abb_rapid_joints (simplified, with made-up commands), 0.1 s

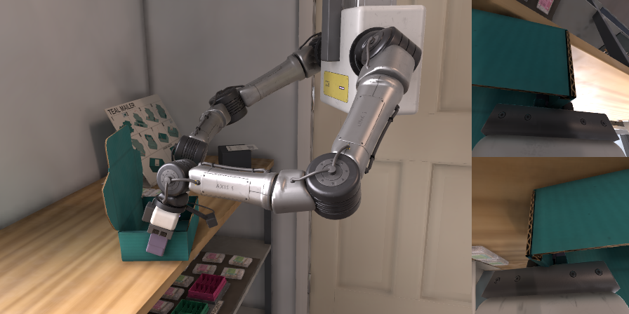R joints 64 0 -91 68 46 -77 83, 562 82 33, 33 -5 -94, 14 99 0, 10. L joints 37 39 -44 86 44 -74 22, 596 304 34, 34 -5 -94, 14 99 0, 9. Torso joints 376. Base. Camera 518 1241 483, -11 -96 -26, -99 12 -2
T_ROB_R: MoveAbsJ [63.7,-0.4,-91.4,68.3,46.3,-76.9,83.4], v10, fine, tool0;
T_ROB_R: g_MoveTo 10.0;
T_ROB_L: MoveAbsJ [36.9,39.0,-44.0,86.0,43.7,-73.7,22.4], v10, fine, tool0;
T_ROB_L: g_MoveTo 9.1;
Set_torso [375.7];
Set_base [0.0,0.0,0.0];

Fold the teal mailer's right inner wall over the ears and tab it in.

T_ROB_R: MoveAbsJ [62.4,-1.2,-92.4,66.4,44.5,-75.1,83.9], v100, fine, tool0;
T_ROB_R: g_MoveTo 7.8;
T_ROB_L: MoveAbsJ [36.7,39.3,-44.0,86.2,43.8,-73.6,22.4], v30, fine, tool0;
T_ROB_L: g_MoveTo 24.1;
Set_torso [374.1];
